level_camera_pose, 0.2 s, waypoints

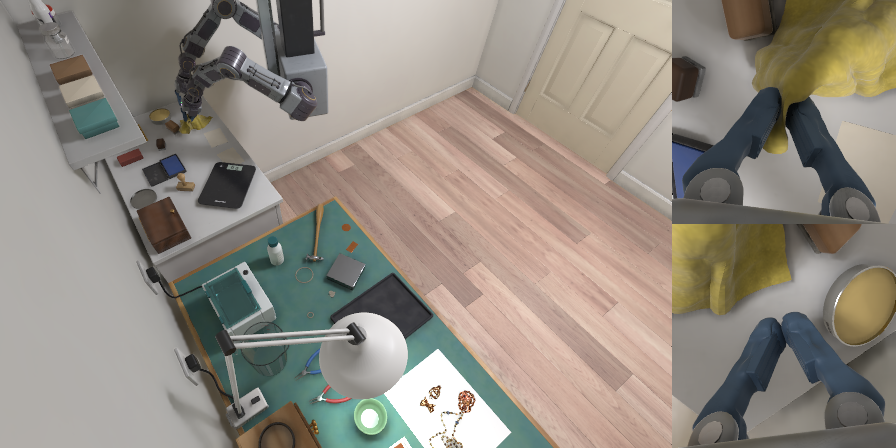R -669 1042 1421, -32 91 -26, -83 -40 -38, 0. L -622 1042 1317, -46 88 7, 83 41 38, 2. Base. Camera 1182, 0 81 59, 100 1 0
R333761605468591474417460462000 L344760579454588507583541538002 B500500500

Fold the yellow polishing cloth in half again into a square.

R330759604450580467427441466000 L342758578438578499574559533006
